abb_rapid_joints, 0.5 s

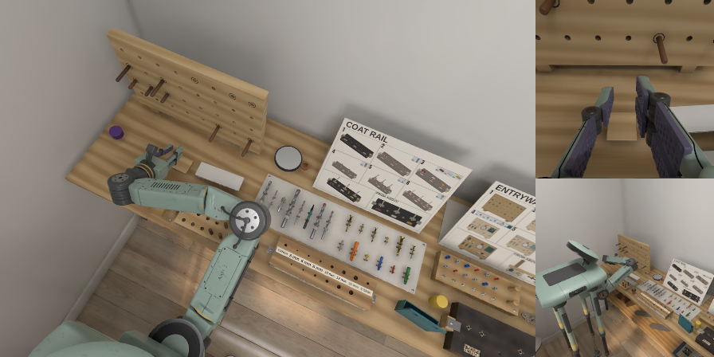R joints 10 112 -89 117 -126 97 106, 705 334 151, 85 2 -53, 2 -100 0, 26. Torso joints 557. Base. Camera 358 -109 1100, 39 12 -92, 43 -90 7
MoveAbsJ [9.8,111.6,-89.5,117.1,-126.0,97.3,105.7], vmax, fine, tool0;
g_MoveTo 25.8;
Set_torso [556.6];
Set_base [0.0,0.0,0.0];

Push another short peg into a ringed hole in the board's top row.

MoveAbsJ [23.8,107.4,-76.0,125.1,-103.8,98.4,99.5], vmax, fine, tool0;
